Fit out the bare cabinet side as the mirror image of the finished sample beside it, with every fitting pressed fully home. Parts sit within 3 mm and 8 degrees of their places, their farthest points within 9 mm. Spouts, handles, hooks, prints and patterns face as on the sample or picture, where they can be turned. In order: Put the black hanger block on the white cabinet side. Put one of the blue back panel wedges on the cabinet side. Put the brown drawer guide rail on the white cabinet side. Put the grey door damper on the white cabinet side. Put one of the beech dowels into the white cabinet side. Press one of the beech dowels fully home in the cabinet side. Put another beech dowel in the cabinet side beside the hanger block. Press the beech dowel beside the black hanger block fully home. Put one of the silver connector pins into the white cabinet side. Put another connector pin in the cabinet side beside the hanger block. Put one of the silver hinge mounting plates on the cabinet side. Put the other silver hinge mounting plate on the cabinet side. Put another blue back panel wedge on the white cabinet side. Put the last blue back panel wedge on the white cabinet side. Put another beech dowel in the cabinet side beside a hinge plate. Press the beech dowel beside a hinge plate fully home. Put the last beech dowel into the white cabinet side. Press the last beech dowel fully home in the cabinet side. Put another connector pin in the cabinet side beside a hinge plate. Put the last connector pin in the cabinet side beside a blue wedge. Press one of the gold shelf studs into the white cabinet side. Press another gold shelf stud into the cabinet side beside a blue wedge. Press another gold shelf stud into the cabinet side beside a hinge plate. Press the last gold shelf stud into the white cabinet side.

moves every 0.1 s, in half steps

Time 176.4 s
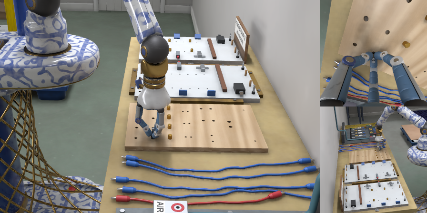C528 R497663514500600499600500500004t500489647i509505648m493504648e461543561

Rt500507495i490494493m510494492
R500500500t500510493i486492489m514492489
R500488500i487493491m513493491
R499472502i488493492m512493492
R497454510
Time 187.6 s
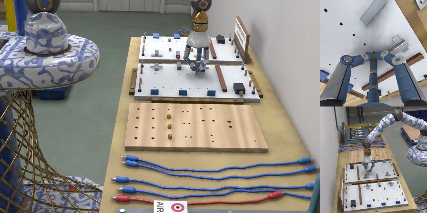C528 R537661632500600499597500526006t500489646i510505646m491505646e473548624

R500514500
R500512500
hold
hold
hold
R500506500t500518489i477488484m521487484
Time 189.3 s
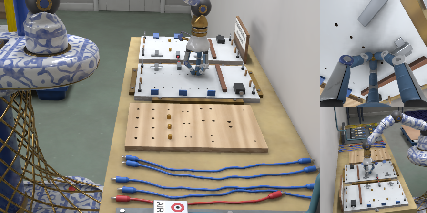C528 R537665632500600499597500526007t500488646i510505645m490505645e475550624

Rt500499499i501501500m499501500
Rt500499499i501501499m499501499
R500496500t500498499i501501499m499501499
R498484499t500490500i509506500m491506500
R499470498t500489501i509505501m491506501
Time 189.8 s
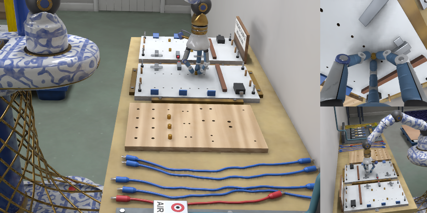C528 R537663632500600499597500526020t500481645i515509645m485508645e474549624

R497454489t500493501
R493444475t500497501i504502501
R483448447m498501501
R474462419
R469480401
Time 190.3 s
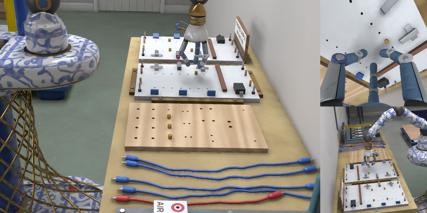C528 R533651619501600499597500526032t500476646i521512646m479512647e469539618

R467492396
R465498395
R465500393
R465500393500500500500
R467500394e490488451
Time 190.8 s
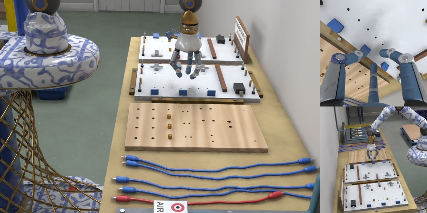C528 R524651591501600500597499526033t500475646i521512646m479512647e465533604

R465500393e492492452
R467500394e492494450
R467500394e492496445
R467500396e492500445
R466500398502500501500e491502447
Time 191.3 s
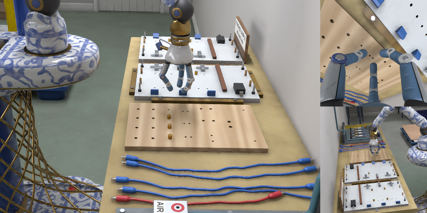C528 R515651564501600500597500526033t500475646i521512646m479512647e463531590

R469500403e492504450
R473502417e492506456
R477506430
R485512452
R492518470
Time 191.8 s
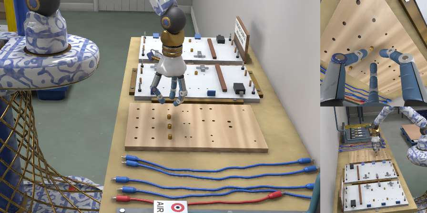C528 R509653545500600501597499526033t500475646i521512646m479512647e461533579

R495514488
hold
hold
hold
R502514501t500502501i498499501m503499500
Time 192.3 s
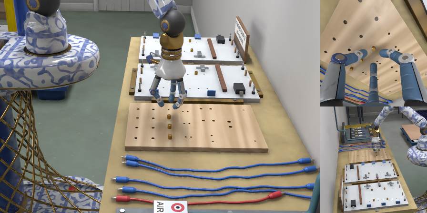C528 R509654544500600500597500526033t500476646i521512646m479512647e462534578

R502530501t500504501i497498501m505497500
R502540501498500501500t500505500i496498500
R500542500t500506500i495497500m505497500
R500534500t500506500i495497500m505497500
R501524498t500505500i495497500m505497500
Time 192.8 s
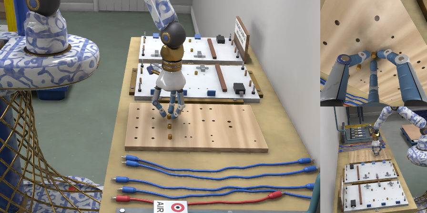C528 R509663544500600499597501526017t500484647i515508647m486508647e466539576

R500512500t500506500i495497500m505497500
R500504500t500506500i495497500m505497500
Rt500506500i495497500m505497500
Rt500500499i499499499m505497499
Rt500506497i492496496m507496496
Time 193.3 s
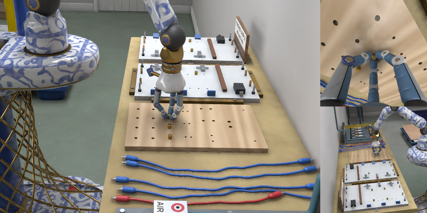C528 R509664544500600499597500526009t500487647i512506648m490506648e466540576

Rt500511494i486492491m513492491
R500498500t500512494
R500488500m512493492
R499474502
R502456507
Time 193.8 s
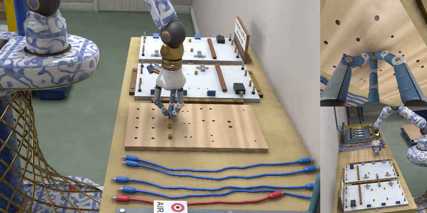C528 R509661545500600499597500526006t500489647i511506647m491505647e465538576

R507444517
R523446542500496500500
R535456571502490501500
R545472591502488501500
R549488599500488500500
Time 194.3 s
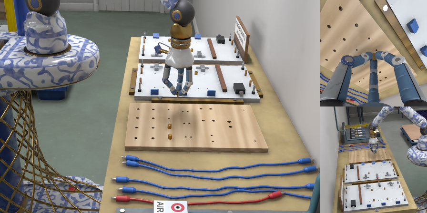C528 R517650560500600500595500532006t500489647i511506647m491505647e463532585

R551496601500488500500
R551500601500488500500
R551500599500490500500
R549502601500490500500
R546504596500488500500
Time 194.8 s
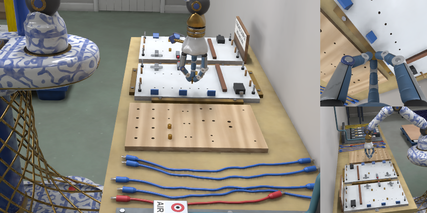C528 R531650587500600499591501541006t500489647i511506647m491505647e468536598

R543508586502488501500
R534520567502488499500
R523530547501490498500i486491492m513492492
R513532525501492498500t500510495i487492492m512493493
R504528507500496500500
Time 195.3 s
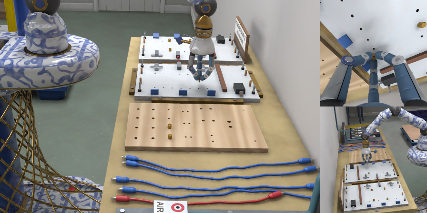C528 R537656600500600499587501549006t500489647i511506647m491505647e473543605

R500514500
R500504500
R500500500
hold
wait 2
R498508499
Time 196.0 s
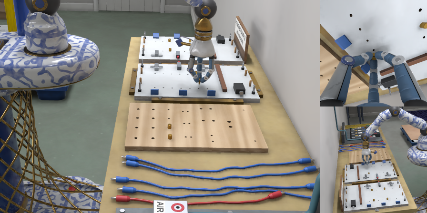C528 R537658600500600500587500549006t500489647i511506647m491505647e474544605

R498518499501500498500
R498520499
R500514500
R500512500
R500512500
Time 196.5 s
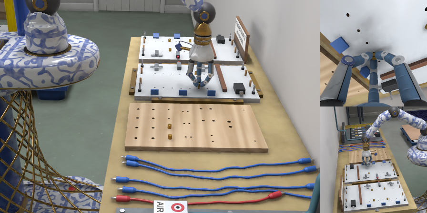C528 R537662600500600500587500549006t500489647i511506647m491505647e476546605

R501508498
hold
R500500500
hold
Rt500512494i485491490m514491491
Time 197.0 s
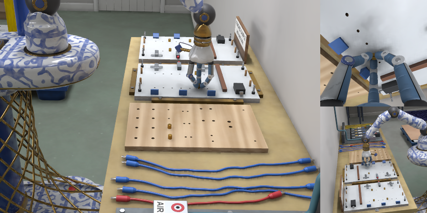C528 R537663600500600500587500549006t500489647i511506647m491505647e476546604

R500504500t500515492i481489487m517489488
R500510500i481488487
R500516500m518489488
R500518500
R500524500t500517490i479488485m520488486
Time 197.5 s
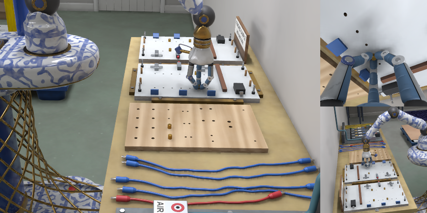C528 R537665600501600500587499549005t500489646i510505646m491505646e477547604

R500530500t500519489i477486484m522487484
R500530500t500521488i474486481m525486481
hold
hold
R500512500t500511495i486492492m513492492
R500498500t500499500i500499500m500499500
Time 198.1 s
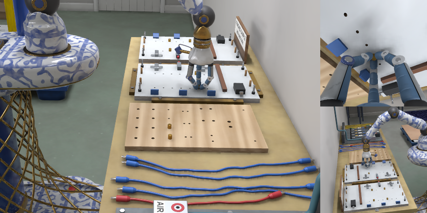C528 R537665600500600500587500549006t500489646i510506646m491505646e477548604

R500494500i501500500m499500500
Rt500499500i501501500m499501500
Rt500499499i501501499m499501499
R500496500t500498499i501501499m499501499
R500484500t500491500i507504500m492505500
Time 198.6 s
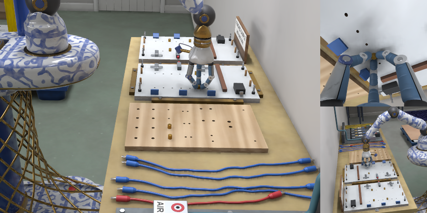C528 R537664600500600500587500549012t500486646i513507646m489507646e476547604

R499472498t500489500i509505500m490506500
R497456491m491505501
R492448479t500496500
R481450452i501501501e476464482
R470462428e476468470
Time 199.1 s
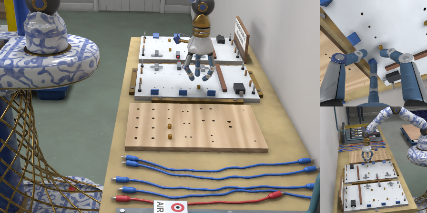C528 R535653595501600500587499549032t500476646i521512646m479512647e472540602

R465478410e479474458
R463492403e483484451
R461500400e486488450
R461500400e484492449
R461500400e484494449
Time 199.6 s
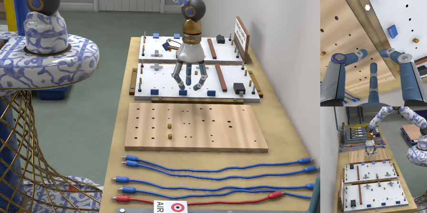C528 R525651568501600500587499549033t500475646i521512647m479512647e466535590

R459500400e484498449
R459500400e486498450
R461500402e486502450
R464500405e485504452
R466500412500498500500e487508454
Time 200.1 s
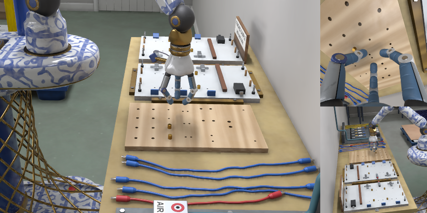C528 R514651542500600500587500550033t500475646i521512647m479512647e462535576

R469500424
R475504436
R484512456
R489518474
R495514488
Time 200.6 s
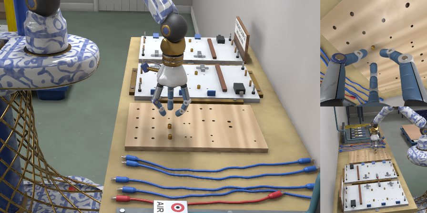C528 R509653530500600500586500550033t500475646i521512647m479512647e461537568

hold
hold
hold
R499514502t500504501i495497500m504497500
R499530502
R499542502t500504500i495497500m505497500
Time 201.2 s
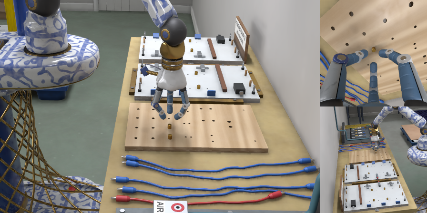C528 R509656530500600500586500550029t500477647i519511647m481511647e462539567

R500542500t500506500i495497500m505497500
R500534500t500506500i495497500m505498500
R500526500t500505500i495497500m505497500
Rt500506500i494497500m505497500
R500504500t500506500i494497500m505497500
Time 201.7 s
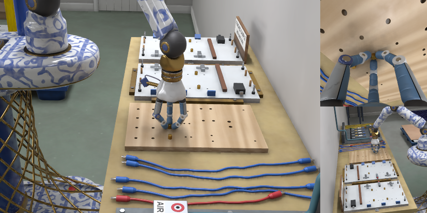C528 R509665530500600500587500550011t500486647i511506647m488507647e464544565

Rt500506500i494497500m505497500
Rt500503498i494497497m505497497
Rt500508495i488493492m511493493
Rt500513492i482489487m517490488
R500498500t500514492i481489487m518490488
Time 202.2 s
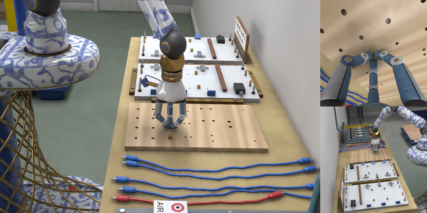C528 R509665530500600500586500550006t500488647i509505647m490505647e464544565

R500486500t500510495i487492491m513493492
R499472502
R500454508499500502500
R501442523
R503444553
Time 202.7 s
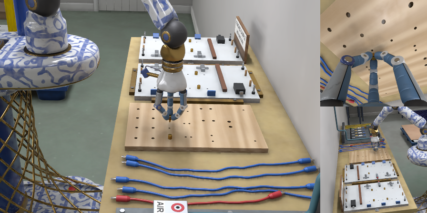C528 R509656532500600499587500550006t500488647i509505647m491506647e462538569

R502456584
R503474606i485492491
R505488614t500511494i484491490m515491491
R506498617t500510495i485492491m513492492
R504500618t500509495i486492492m512493493
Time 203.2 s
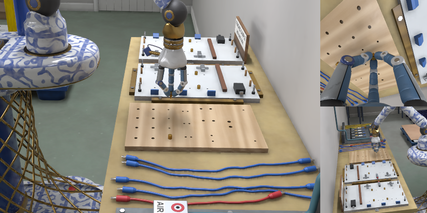C528 R510650555500600499587500550006t500489646i509505647m491505647e459529584

R504500618
R504500616
R504500616
R504500616
R504500616
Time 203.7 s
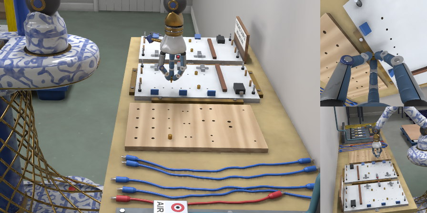C528 R512650589500600499587500550006t500488646i509505647m490505647e459526599

R504500616e499500565
R504500616
R504500616
R504502610500502500500
R505506602
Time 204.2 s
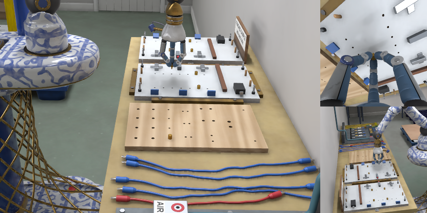C528 R513650619500600499587501550006t500488646i509505647m490505647e458527615

R505518581
R502530557
R501534530
R500528513
R499516502
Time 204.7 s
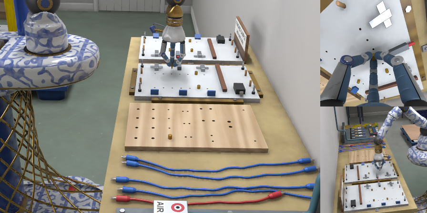C528 R514657632500600499587501549006t500488646i509505647m490505647e462532623

hold
hold
hold
R499510498502500499500
R499520498503500497500
R499520498
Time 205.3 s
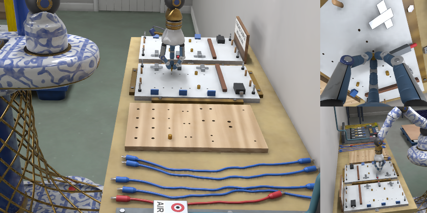C528 R514660632501600501587499549006t500488646i509505647m490505647e463533622

R498514499
R500512500
R500512500
R500508500
hold
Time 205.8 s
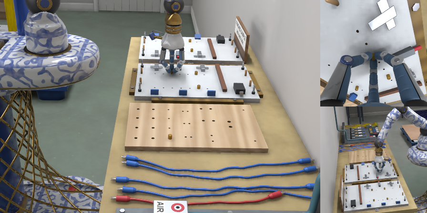C528 R514663632501600501587498549006t500488646i509505647m490505647e464535622

hold
R500504500t500511495i484491490m514492491
R500512500t500514493i481489487m518490488
R500516500t500514492m518489487
R500518500
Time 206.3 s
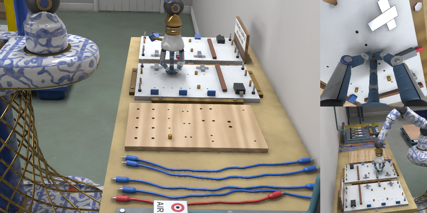C528 R513664632501600501587498549005t500489646i509505647m491505646e465536622

R500524500t500516491i478488485m520488486
R500530500t500518490i476487483m522487484
R501530498t500520488i474486480m525486482
hold
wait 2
R500512500t500510495i486492492m513492492
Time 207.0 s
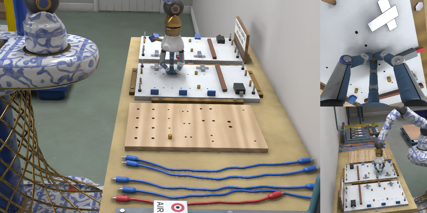C528 R513665632502600501587498549005t500489645i509505645m491505645e466537622

R500498500t500500501i499500500m501500500
R500496500t500499500i501500500m499500500
Rt500499500i501501500m499501500
R501498498t500499499i501501499m499501499
R501496498t500498499i501501499m498501499
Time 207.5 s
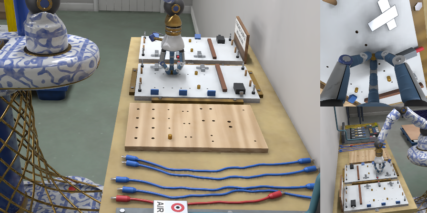C528 R514664632501600501587499549010t500486646i511506646m489506646e465536622

R500484500t500490500i509505500m491505500
R499470498t500489501i511507500m490505501
R499452489t500492501i508505500m492505501
R498444472i504503501
R499450441
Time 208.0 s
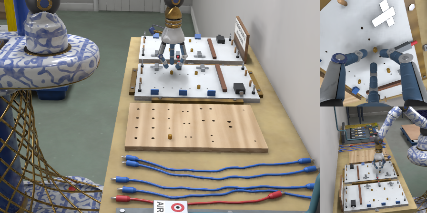C528 R513655629502600501587498549032t500476646i521512646m480512646e461530619

R498464411
R497480393
R496492388
R497500386
R497502386
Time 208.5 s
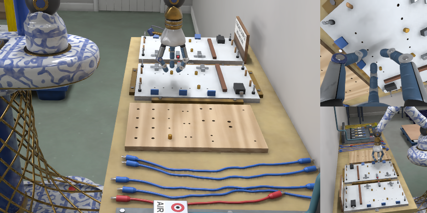C528 R513650603501600501587498549033t500476646i522513647m479512646e458526605

R496500388
R496500388
R497500386
R497500386e504510451
R496500388
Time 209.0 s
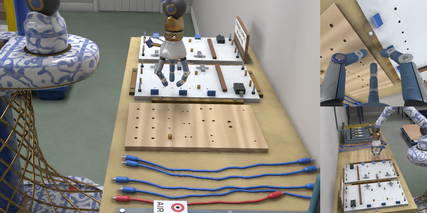C528 R512650573501600501587499549033t500476646i522513647m479512646e459527590

R496500388
R497500386
R495500386
R497500386
R496500388498498501500
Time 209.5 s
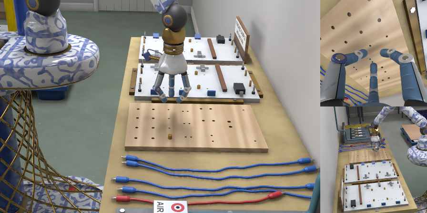C528 R511650544501600501587499549033t500476646i522513647m479512646e460533575

R498500391
R498500397
R496502409
R497506426
R499514449
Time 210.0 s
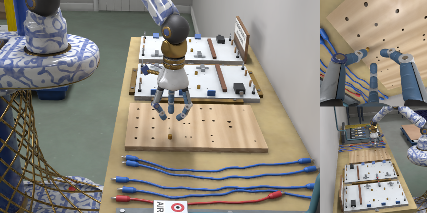C528 R510651518500600500586500550033t500476646i522513647m479512646e460541562

R499520470
R500514485
hold
hold
hold
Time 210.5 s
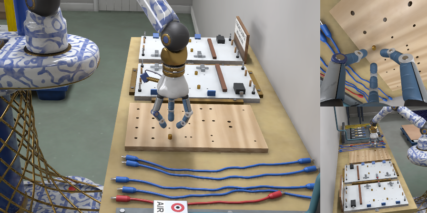C528 R510654514500600500586500550033t500476646i522513647m479512646e461544559

hold
R499514502t500502500i497498499m502499500
R497530503t500504500i495497499m504498500
R497542503t500504500
R499542502t500504500i496498500m504498500
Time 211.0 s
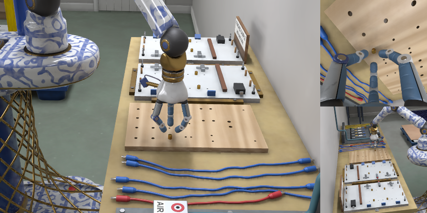C528 R509658515500600500586500550028t500478646i519511646m481511646e462546558

R500534500t500504500i497498500m504498500
R500524500t500504500i497498500m504498500
R500512500t500504500i496498500m504497500
Rt500504500i496498500m504497500
R500500500t500504500i496498500m504497500
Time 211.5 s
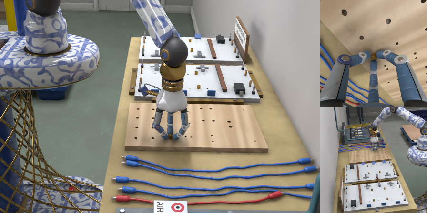C528 R509665515500600500586500550016t500484646i514508646m487508646e463550557

Rt500504500i496498500m504498500
Rt500504500i496497500m504498500
Rt500501500i499499500m501499500
R500498500t500505497i493496496m507496496
R500490500t500510494i487492491m514492491
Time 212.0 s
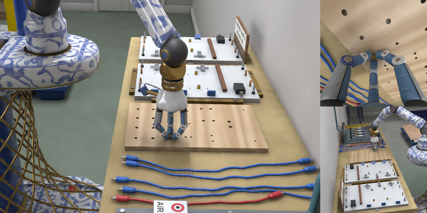C528 R509664515500600500586500550009t500487647i511506647m490506647e463549557

R499476502t500514492i483490488m517490488
R500456508t500513493
R501444519i484491490
R503444547
R504452576
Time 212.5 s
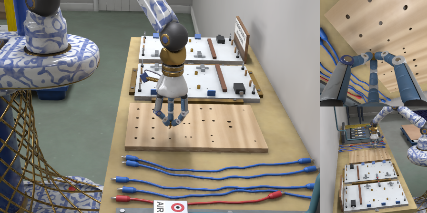C528 R509655517500600500586500550006t500489646i510505646m491505646e460541562

R505470600
R504486610
R506496612e504472564
R506500612
R506500612
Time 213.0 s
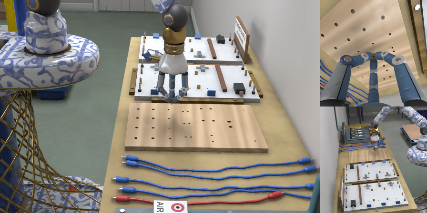C528 R511650547501600499587500550006t500489646i510505646m491505646e460532578

R506500612
R504500612
R506500612
R506498612
R506500612
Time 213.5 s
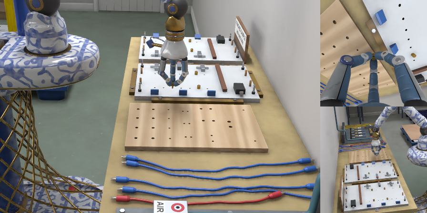C528 R513650577501600500587500550006t500489646i510505646m491505646e459527593

R503504606501502502500
R504508595
R503518574
R503530553
R500532527
